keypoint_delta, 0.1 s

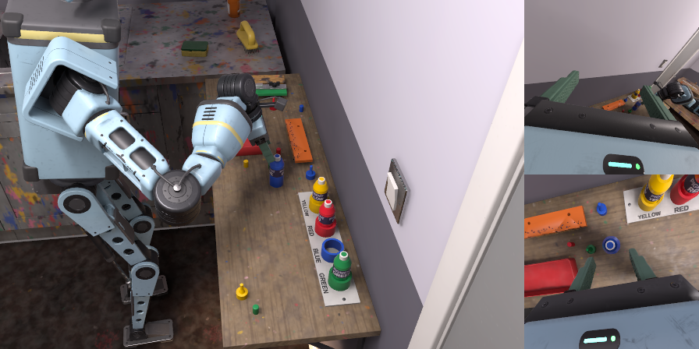R 16 868 1045, 36 93 6, 16 0 -99, 60. L -74 586 1530, 83 11 -55, -53 -13 -84, 110. Base. Camera 1898, 0 68 74, 100 0 0

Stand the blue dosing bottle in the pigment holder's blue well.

R509522500 L500500500
